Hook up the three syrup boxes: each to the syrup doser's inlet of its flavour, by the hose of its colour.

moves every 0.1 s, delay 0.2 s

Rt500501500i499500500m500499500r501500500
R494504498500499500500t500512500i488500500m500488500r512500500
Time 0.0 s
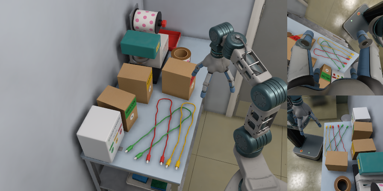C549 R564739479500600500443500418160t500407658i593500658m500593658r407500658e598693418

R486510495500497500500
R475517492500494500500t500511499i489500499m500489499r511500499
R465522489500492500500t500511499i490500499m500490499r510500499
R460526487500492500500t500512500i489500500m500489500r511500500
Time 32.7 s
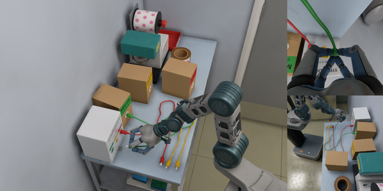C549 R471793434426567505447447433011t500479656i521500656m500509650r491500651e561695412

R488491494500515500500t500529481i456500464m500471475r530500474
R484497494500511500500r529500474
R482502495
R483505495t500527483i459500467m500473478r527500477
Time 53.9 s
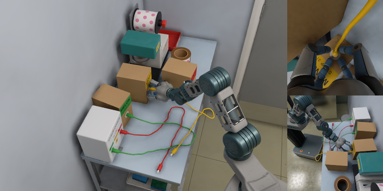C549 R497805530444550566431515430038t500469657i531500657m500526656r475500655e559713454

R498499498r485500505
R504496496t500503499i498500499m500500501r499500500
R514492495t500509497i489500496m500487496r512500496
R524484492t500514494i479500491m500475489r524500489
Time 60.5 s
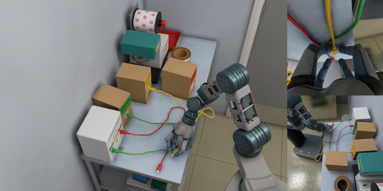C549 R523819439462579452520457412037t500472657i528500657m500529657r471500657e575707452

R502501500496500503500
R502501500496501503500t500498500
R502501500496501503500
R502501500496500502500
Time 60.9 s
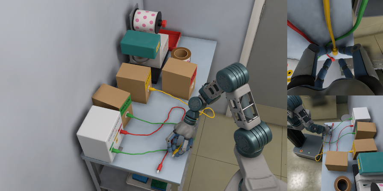C549 R523819439459575449522454414037t500472657i528500657m500529657r471500657e576709455

R502501500497500502500t500498501i502500501
R502501499497500502500i503500501
R503501499496500503500
R503501500496500502500t500498501
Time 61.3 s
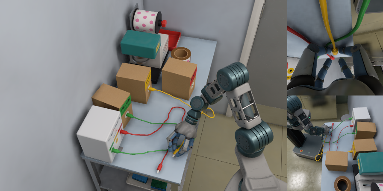C549 R524819439456572446524451416038t500472657i528500657m500529657r471500657e577711458

R502501500496500502500i503500501
hold
hold
Ri503500501
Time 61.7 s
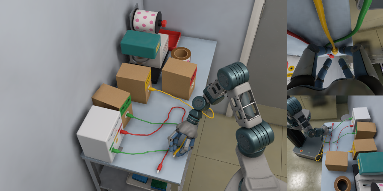C549 R524819439453567442526448419038t500471657i528500657m500529657r471500657e578714462

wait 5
R501502499t500504500i496500500m500495500r505500500
R501503499t500505500
R501503499t500505500i495500500m500495500r505500500
R501502500t500510496i485500494m500485494r515500494
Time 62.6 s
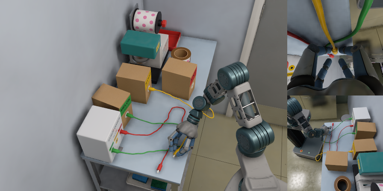C549 R524819439453567442526448419034t500474657i527500657m500527657r473500657e578714462

R501502500t500522489i467500481m500467481r533500481
R500502499t500532479i454500464m500456465r544500465
R500501500t500532479i454500462m500466471r534500471
Rm500469473r531500473
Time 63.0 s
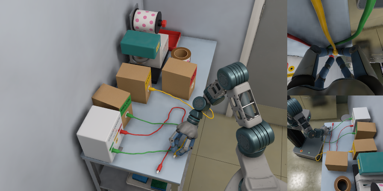C549 R525820439453567442526448419010t500480656i522500656m500509651r491500651e578715462

Rt500530480i454500463
Rt500526484i459500470m500474480r525500480
Rt500521489i465500478m500481487r519500487
Rt500516492i473500484m500488492r512500492
R500499500t500520489i467500479m500482488r518500488
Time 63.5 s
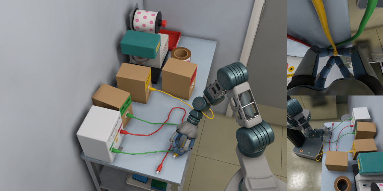C549 R524820439453567442526447419009t500481655i521500656m500509651r491500651e578715462

R501488500500502500500t500523486i462500474m500477483r522500483
R502474501500503500500t500523487i463500475m500478484r522500484
R501460503500504500500t500517491i470500482m500485490r515500490
R498452504499506500500t500515493i474500485m500489493r511500493
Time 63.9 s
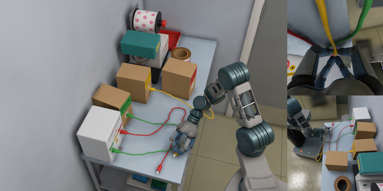C549 R525814439452567443524448418009t500480655i522500657m500509651r491500651e581711459

R491453503499508500500t500518490i469500481m500484489r516500489
R485461503500511500500t500522488i464500477m500479485r521500485
R481475502500514500500t500525485i460500472m500475481r525500481
R480487501499518501500t500528482i457500467m500472477r528500477
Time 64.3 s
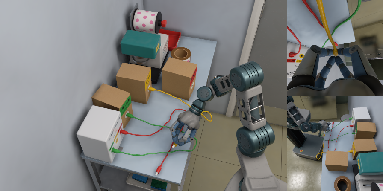C549 R522796441446567450513448416010t500480655i522500657m500509651r491500651e587701446

R476493501499520501500t500530479i454500462m500469472r531500472
R471495501500520500500t500530480r531500473
R468497501500519500500t500526483i457500467m500473477r527500477
R468497501500520500500t500528481i453500462m500469473r531500473
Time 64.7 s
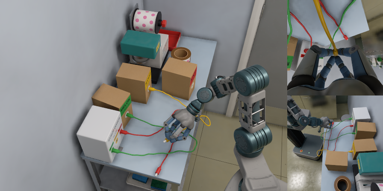C549 R511792442434567466490447416008t500482654i522500657m500508651r492500651e586697437

R468497501500520500500e493495478
R468496501501520500500e495496479
R468496501501520500500t500528482e494497480
R467496501501520500500e492497480
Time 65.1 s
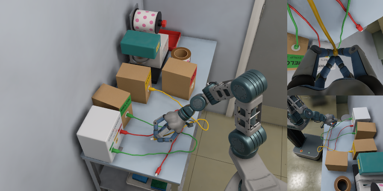C549 R497791444427567486467447422008t500482654i522500657m500508651r492500651e583695428

R467496501501520500500e488498481
R468496501500520500500e485499482
R469497501500521500500e482500483
R469497500501520500500e477501483
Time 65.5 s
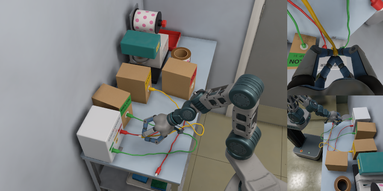C549 R483789445426567507446447435008t500482654i522500657m500508651r492500651e577694421

R470499498501515500500
R472503496501510500500
R475506495t500526484i455501465m500471476r528500476
R479506494t500523486i459501470m500475480r525500480
